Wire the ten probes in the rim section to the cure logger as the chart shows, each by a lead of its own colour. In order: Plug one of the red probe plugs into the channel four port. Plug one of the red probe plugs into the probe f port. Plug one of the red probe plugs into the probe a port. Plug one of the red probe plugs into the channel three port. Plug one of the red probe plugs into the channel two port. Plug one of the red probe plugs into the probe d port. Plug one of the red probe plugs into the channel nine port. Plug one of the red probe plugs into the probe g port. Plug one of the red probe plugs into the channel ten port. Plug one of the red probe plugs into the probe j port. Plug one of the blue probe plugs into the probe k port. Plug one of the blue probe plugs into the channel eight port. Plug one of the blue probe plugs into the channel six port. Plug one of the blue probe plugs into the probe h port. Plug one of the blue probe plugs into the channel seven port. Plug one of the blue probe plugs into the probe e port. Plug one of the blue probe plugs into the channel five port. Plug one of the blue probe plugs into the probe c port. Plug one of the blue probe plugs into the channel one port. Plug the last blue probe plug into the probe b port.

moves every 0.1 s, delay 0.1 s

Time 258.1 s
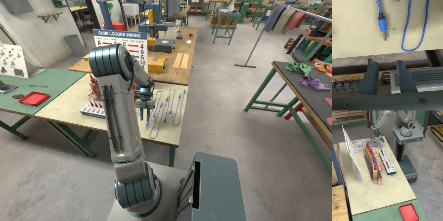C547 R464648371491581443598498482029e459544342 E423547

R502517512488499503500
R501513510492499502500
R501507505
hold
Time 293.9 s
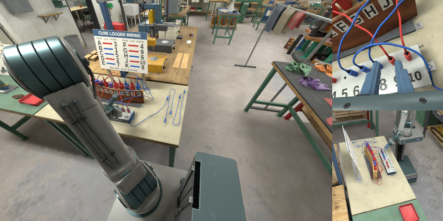C547 R424637390504565576587535465023e445525305 E423547

R528493503501514513500
R527492503501515513500
R527492503501515513503
R527492503501514513500
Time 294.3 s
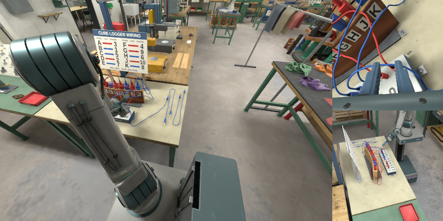C547 R435634391508565575569551449026e452523303 E423547

R528493503501514513500
R528492503501514513500
R528492503501514513500
R528492503502514513500
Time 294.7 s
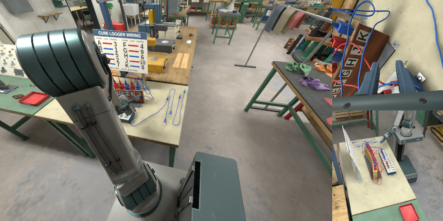C547 R447631393510566575546563438026e458521300 E423547

R528493503502514513500
R528493504502514513500
R528493506502514513500
R528493509502514513500
